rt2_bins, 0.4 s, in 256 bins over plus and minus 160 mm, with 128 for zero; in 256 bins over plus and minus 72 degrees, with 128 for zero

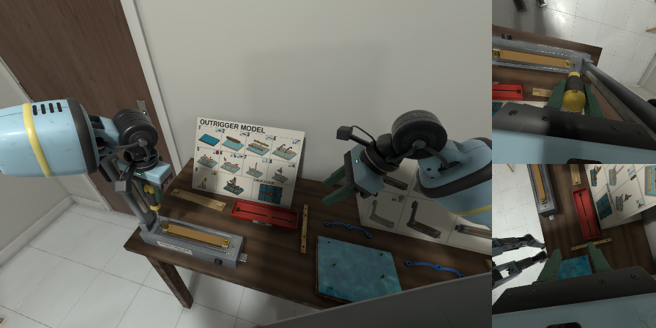R 391 -275 271, 22 41 -88, 88 -47 1, 50. L 499 171 225, 6 14 -99, 47 87 15, 33. Base. Head -10 41. Camera 109 -15 641, 74 -14 -66, -18 -98 0

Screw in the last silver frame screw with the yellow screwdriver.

0 128 128 128 128 128 128 115 128 127 134 128 126 135 255 128 128 128 128 128
